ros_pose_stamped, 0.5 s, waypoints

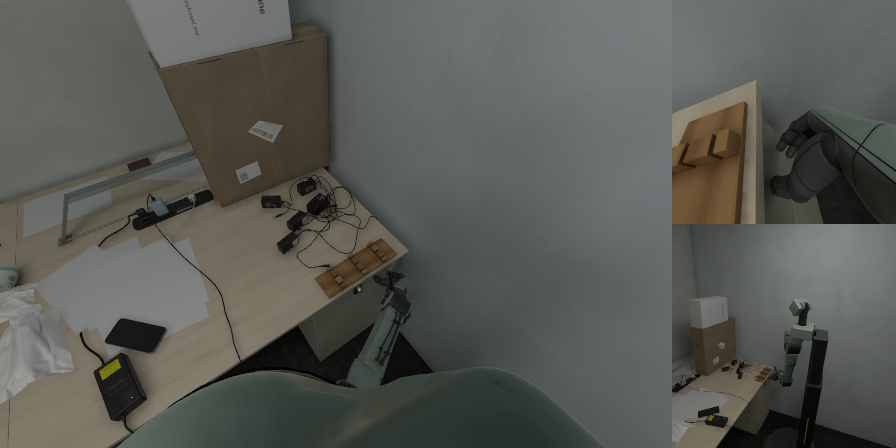R 385 -522 78, 79 -6 -61, -37 -84 -40, 40, tips 16 26 148, 31 85 150, 8 85 150, -14 48 80. Base. Head -39 50. Camera 88 -48 1040, 50 -40 -77, -63 -78 0
pose: {position: {x: 0.3854, y: -0.5221, z: 0.0783}, orientation: {x: -0.858, y: 0.266, z: -0.429, w: 0.099}}
gripper: {position: 0.0398}
thumb: {thumb_x: 0.0164, thumb_y: 0.0265, thumb_z: 0.1484}
index: {index_x: 0.0308, index_y: 0.0854, index_z: 0.1503}
middle: {middle_x: 0.0079, middle_y: 0.0855, middle_z: 0.1500}
ring: {ring_x: -0.0135, ring_y: 0.0482, ring_z: 0.0797}
base: {forward: 0.0000, left: 0.0000, turn_left: 0.000}
head: {pan: -0.680, tilt: 0.881}

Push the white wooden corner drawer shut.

pose: {position: {x: 0.3919, y: -0.5230, z: 0.0777}, orientation: {x: -0.857, y: 0.268, z: -0.429, w: 0.097}}
gripper: {position: 0.0403}
thumb: {thumb_x: 0.0237, thumb_y: 0.0254, thumb_z: 0.1488}
ring: {ring_x: -0.0135, ring_y: 0.0490, ring_z: 0.0794}
base: {forward: 0.0001, left: 0.0000, turn_left: 0.000}
